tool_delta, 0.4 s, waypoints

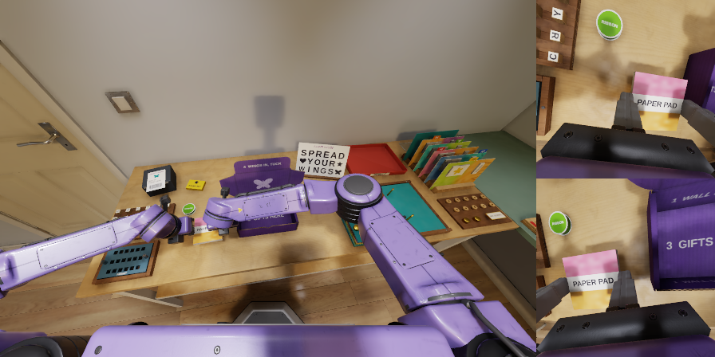R -162 619 290, -17 95 26, 97 12 22, 0. L -279 617 268, 7 95 31, 98 -12 16, 0. Base. Head 0 50. Camera 1501, 0 77 64, 100 0 0

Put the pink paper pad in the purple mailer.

R520568466502500500500 L521581486498500502500 B500500500 E500500
